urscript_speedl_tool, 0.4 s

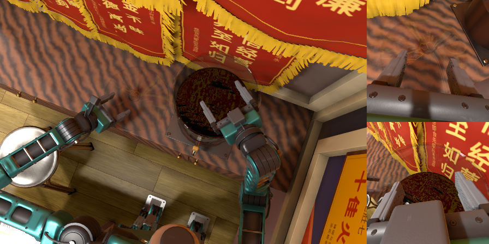R 93 900 201, -40 43 81, 86 -13 49, 92. L -227 1170 234, 56 66 50, 67 1 -75, 70. Camera 1267, -1 99 15, 100 1 0

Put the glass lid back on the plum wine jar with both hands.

speedl(in_tool([0.013, -0.012, -0.011, 0.00, 0.03, -0.04]), a=5) # right
rq_move(13) # right
speedl(in_tool([0.000, 0.000, 0.000, 0.00, 0.00, 0.00]), a=5) # left
rq_move(65) # left
